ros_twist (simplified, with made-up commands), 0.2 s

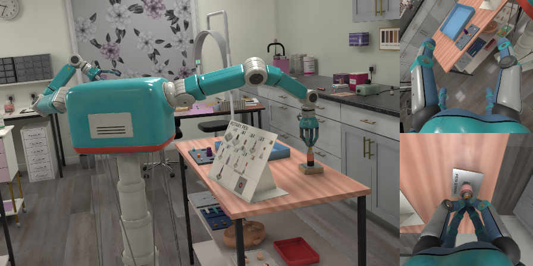R 201 -797 130, 0 -1 -100, -30 -96 1, 0, tips 0 -7 123, 8 0 124, 0 7 124, -7 0 124. L 389 222 434, 9 -76 -64, -96 -23 14, 126, tips 0 73 123, 73 0 123, 0 -73 123, -73 0 123. Base. Camera -1762 -783 658, 95 24 -22, 22 -97 -9

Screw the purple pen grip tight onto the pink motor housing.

right_twist: {linear: {x: 0.000, y: 0.000, z: 0.000}, angular: {x: 0.00, y: 0.00, z: 0.00}}
right_gripper: {position: 0.000}
right_thumb: {thumb_x: 0.000, thumb_y: 0.000, thumb_z: 0.000}
right_index: {index_x: 0.000, index_y: 0.000, index_z: 0.000}
right_middle: {middle_x: 0.000, middle_y: 0.000, middle_z: 0.000}
right_ring: {ring_x: 0.000, ring_y: 0.000, ring_z: 0.000}
left_twist: {linear: {x: 0.000, y: 0.000, z: 0.000}, angular: {x: 0.00, y: 0.00, z: 0.00}}
left_gripper: {position: 0.126}
left_thumb: {thumb_x: 0.000, thumb_y: 0.000, thumb_z: 0.000}
left_index: {index_x: 0.000, index_y: 0.000, index_z: 0.000}
left_middle: {middle_x: 0.000, middle_y: 0.000, middle_z: 0.000}
left_ring: {ring_x: 0.000, ring_y: 0.000, ring_z: 0.000}
cmd_vel: {linear: {x: 0.000, y: 0.000}, angular: {z: 0.00}}
